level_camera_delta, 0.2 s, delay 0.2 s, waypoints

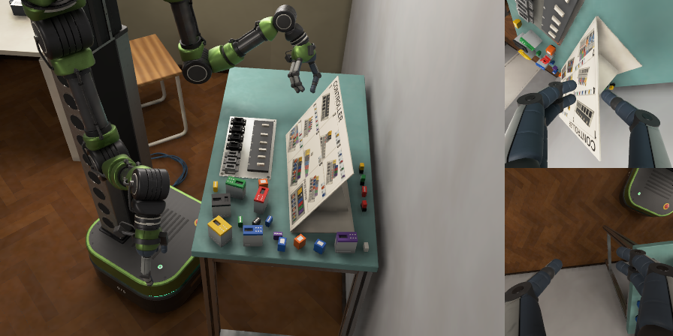R -237 1150 746, 0 100 0, 14 0 99, 79, tips 0 -49 146, 12 48 147, -12 48 147. L 186 1116 1412, 7 67 -74, 83 38 42, 36, tips 0 27 146, 12 -26 146, -12 -26 146. Base. Camera 1303, 0 73 68, 100 -1 0

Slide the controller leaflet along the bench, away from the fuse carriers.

R500500499500500500501t500499500i500501500m500501500 L522513500438506495499t500500500i500500501m500500501 B500500500
